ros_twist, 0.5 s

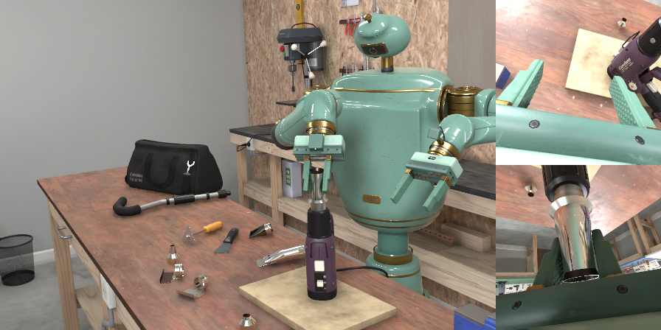R 607 102 290, 54 22 -81, -36 93 2, 32. L 494 279 254, 74 -21 -64, -27 -96 0, 80. Base. Camera 1642 775 613, -75 -63 -21, -63 77 -5

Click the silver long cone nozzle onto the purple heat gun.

right_twist: {linear: {x: 0.001, y: -0.001, z: 0.004}, angular: {x: 0.00, y: 0.00, z: 0.00}}
right_gripper: {position: 0.023}
left_twist: {linear: {x: 0.000, y: 0.000, z: 0.000}, angular: {x: 0.00, y: 0.00, z: 0.00}}
left_gripper: {position: 0.080}
cmd_vel: {linear: {x: 0.000, y: 0.000}, angular: {z: 0.000}}
